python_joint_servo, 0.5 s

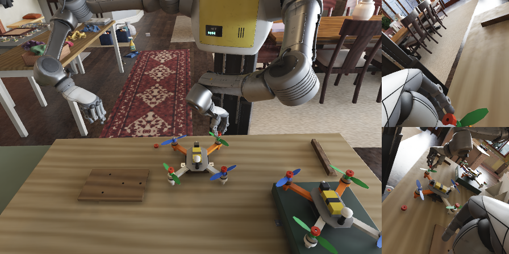R joints 47 82 -79 86 -44 60 72, 492 -399 1038, 0 1 -100, -13 99 1, 14, tips 15 29 134, 16 73 136, 7 47 80, -10 44 71. L joints 71 18 -107 121 94 -69 -93, 256 23 918, 0 -1 -100, 90 -43 1, 13, tips 16 -35 134, 26 -65 135, 7 -64 135, -11 -47 60. Torso joints 916. Base. Camera 1029 220 1532, -74 -31 -59, -37 93 -3
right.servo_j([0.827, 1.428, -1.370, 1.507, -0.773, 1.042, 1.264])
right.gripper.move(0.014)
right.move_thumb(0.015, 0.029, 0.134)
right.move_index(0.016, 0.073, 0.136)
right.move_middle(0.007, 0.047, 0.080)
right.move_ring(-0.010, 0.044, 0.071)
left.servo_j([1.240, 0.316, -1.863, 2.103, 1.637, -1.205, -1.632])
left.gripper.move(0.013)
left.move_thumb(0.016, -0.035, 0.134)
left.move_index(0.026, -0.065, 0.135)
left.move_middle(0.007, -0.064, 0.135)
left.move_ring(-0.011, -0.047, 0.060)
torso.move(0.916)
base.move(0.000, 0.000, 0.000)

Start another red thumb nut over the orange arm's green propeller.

right.move_ring(-0.010, 0.044, 0.072)
left.servo_j([1.220, 0.308, -1.871, 2.075, 1.632, -1.200, -1.655])
left.gripper.move(0.000)
left.move_thumb(0.017, -0.049, 0.130)
left.move_index(0.024, -0.059, 0.133)
left.move_middle(0.007, -0.057, 0.132)
left.move_ring(-0.011, -0.046, 0.061)
